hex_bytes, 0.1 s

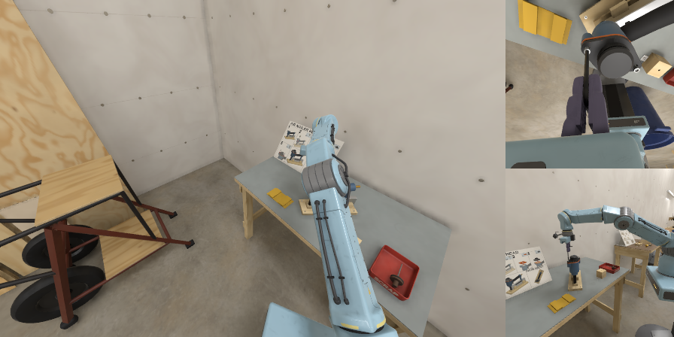R 293 490 637, 0 100 -1, 97 0 -26, 4. Camera 1582, 0 63 78, 100 0 0

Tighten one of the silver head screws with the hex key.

7F98067CE8057F47D8FFF
